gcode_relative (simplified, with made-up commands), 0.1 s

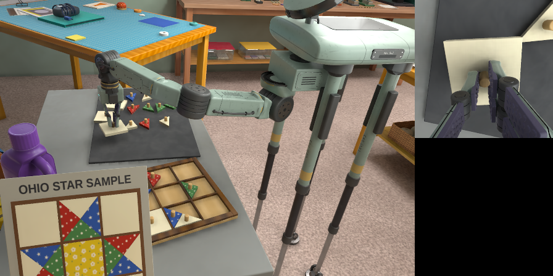R 822 -156 84, 1 0 -100, -98 -22 -1, 10. Base. Camera 798 1024 750, -25 -81 -53, -96 25 7

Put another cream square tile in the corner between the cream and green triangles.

G91 G1 X-12.3 Y21.4 Z1.9 A0.0 B0.0 C0.0 S0.2
